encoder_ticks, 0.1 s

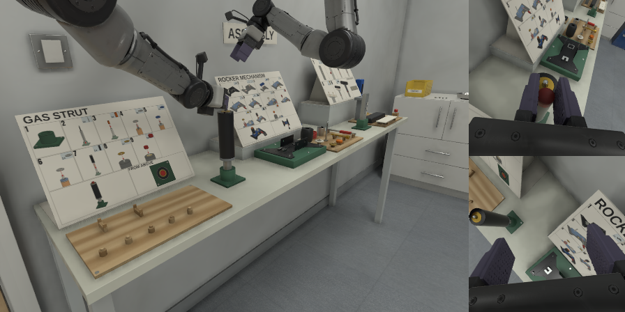R joints -19 -8 6 140 24 -100 129, 304 -165 1168, 37 44 -82, 76 -65 0, 94. L joints 6 48 -77 110 -15 7 -149, 201 63 1044, 21 -92 -33, -98 -22 0, 21. Torso joints 679. Base. Camera -330 670 1168, 59 -73 -34, -79 -62 -3
1829,1955,2115,3639,2321,915,3519,94,2118,2591,1171,3300,1879,2127,349,21,679,0,0,2048

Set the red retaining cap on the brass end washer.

1830,1956,2116,3639,2321,914,3519,94,2128,2576,1162,3298,1877,2112,354,13,679,0,0,2048
